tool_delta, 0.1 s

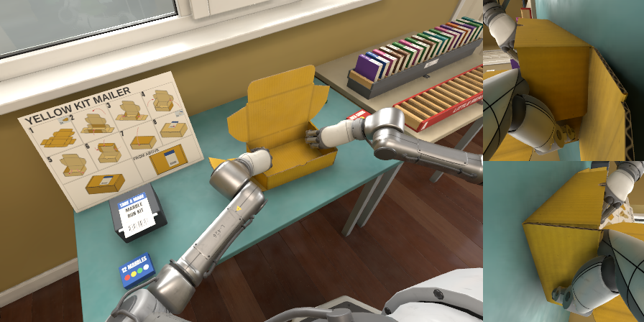R 214 618 638, -28 61 74, -93 1 -36, 3, tips 17 42 133, 24 61 133, 6 62 133, -12 62 130. L -5 623 558, -24 59 77, -96 0 -29, 0, tips 17 -41 134, 25 -53 135, 2 -53 134, -11 -53 130. Base. Camera 649, -5 75 66, 100 7 0

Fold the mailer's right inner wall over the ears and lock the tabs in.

R497502499498497500497t505537480i498488495m499493497r500497499 L505502506500497500501t506459478i493524487m503510494r500503498 B500500500
